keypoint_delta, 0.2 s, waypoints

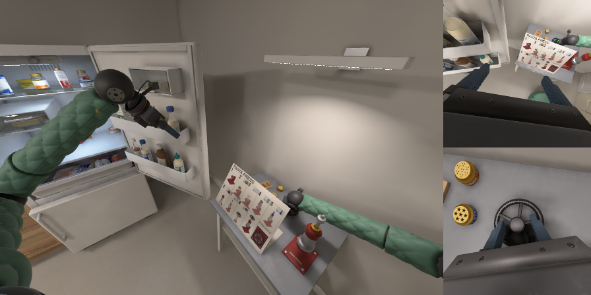R 454 856 610, 25 88 41, 85 0 -52, 52. L -207 246 516, 38 81 46, 70 8 -71, 110. Base. Camera 1684, 0 54 84, 100 0 0

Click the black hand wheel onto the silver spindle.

R501500500532500479463501521 L500500500500500501500500501 B500500500
